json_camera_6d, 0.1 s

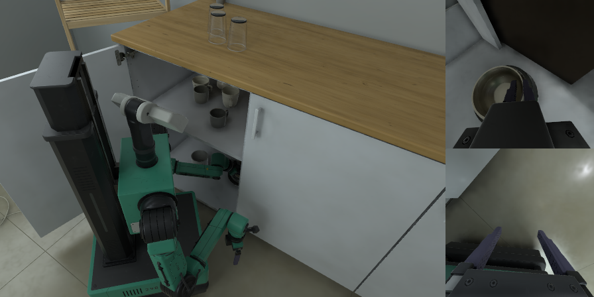R 44 444 1244, -6 71 70, 21 69 -69, 80. L 127 138 1547, 66 35 67, 25 73 -63, 13. Camera 1326, 4 -73 -68
{"right": {"position": [0.044, 0.444, 1.244], "rotation": [0.975, -0.104, 0.194, 0.211, 0.694, -0.688], "gripper": 0.080}, "left": {"position": [0.127, 0.138, 1.547], "rotation": [0.711, -0.581, -0.395, 0.250, 0.734, -0.631], "gripper": 0.013}}

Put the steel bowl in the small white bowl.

{"right": {"position": [0.044, 0.444, 1.244], "rotation": [0.975, -0.105, 0.194, 0.211, 0.694, -0.688], "gripper": 0.080}, "left": {"position": [0.126, 0.132, 1.541], "rotation": [0.712, -0.581, -0.395, 0.250, 0.734, -0.631], "gripper": 0.019}}
